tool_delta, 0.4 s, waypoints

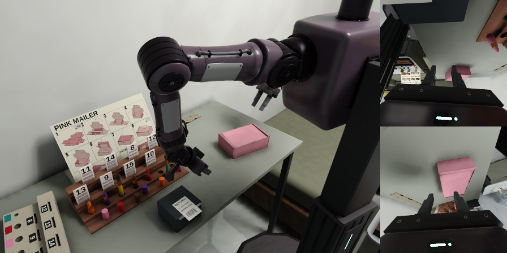R 330 659 1179, -49 81 -32, 43 -9 -90, 50. L 43 687 758, 47 77 43, -59 -8 80, 38. Base. Camera 1606, -1 55 84, 100 1 0

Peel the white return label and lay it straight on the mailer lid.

R500501500500500500492 L557431440485500503500 B500500500
